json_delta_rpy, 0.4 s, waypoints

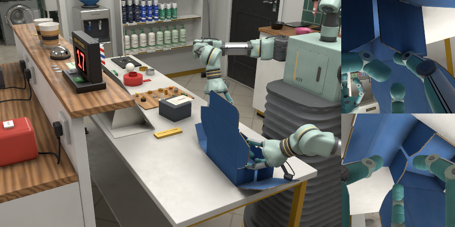R 468 -99 914, 3 35 -93, 10 93 36, 46, tips 0 -31 147, 27 15 146, -27 15 146. L 541 173 862, 40 -69 -61, 66 67 -33, 10, tips 0 1 147, 16 -9 108, -16 -10 108. Base. Camera 1259 971 1531, -43 -80 -42, -88 47 0

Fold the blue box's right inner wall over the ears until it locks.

{"right": {"position": {"x": 19.4, "y": -100.0, "z": -28.1}, "rotation": {"roll": 14.4, "pitch": -6.0, "yaw": -1.0}, "thumb": {"thumb_x": 0.0, "thumb_y": -0.6, "thumb_z": -0.7}, "index": {"index_x": -0.1, "index_y": -0.3, "index_z": -0.1}, "middle": {"middle_x": 0.0, "middle_y": -0.2, "middle_z": -0.4}}, "left": {"position": {"x": 0.3, "y": -0.8, "z": -9.2}, "rotation": {"roll": -0.2, "pitch": -0.6, "yaw": -0.1}, "grip": 0.10, "thumb": {"thumb_x": 0.0, "thumb_y": 6.0, "thumb_z": 1.9}, "index": {"index_x": 2.4, "index_y": 2.0, "index_z": 0.2}, "middle": {"middle_x": 0.1, "middle_y": 0.0, "middle_z": 0.1}}, "base": {"forward": -0.1, "left": 0.1, "turn_left": 0.0}}
